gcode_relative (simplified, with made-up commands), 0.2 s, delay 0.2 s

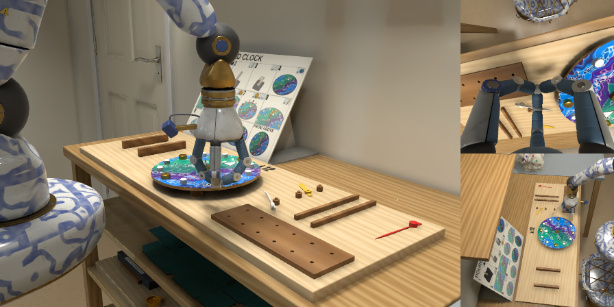R 397 -133 66, -1 0 -100, 68 74 0, 8, tips 0 -12 131, 11 6 132, -10 6 132. Base. Camera -52 -783 355, 57 78 -28, 81 -59 -1

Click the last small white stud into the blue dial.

G91 G1 X7.1 Y21.0 Z-1.7 A-0.3 B0.1 C-11.3 S0.0
